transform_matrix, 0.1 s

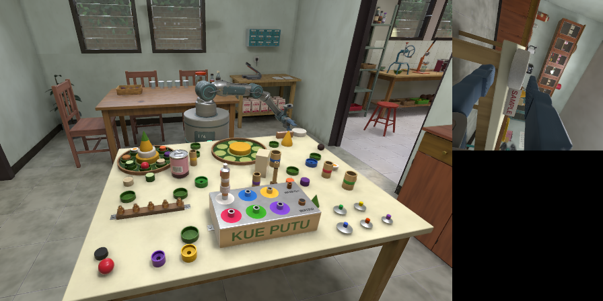R -53 685 41, 96 26 0, 0 0 100, 59. Base. Camera 1707 194 694, -89 -2 -45, -3 100 1
matrix: -0.265 -0.004 0.964 -0.053 0.964 -0.004 0.265 0.685 0.003 1.000 0.005 0.041; gripper: 0.059
base: 0.000 0.000 0.000

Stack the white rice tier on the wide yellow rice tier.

matrix: -0.256 -0.005 0.967 -0.035 0.967 -0.003 0.256 0.689 0.002 1.000 0.006 0.042
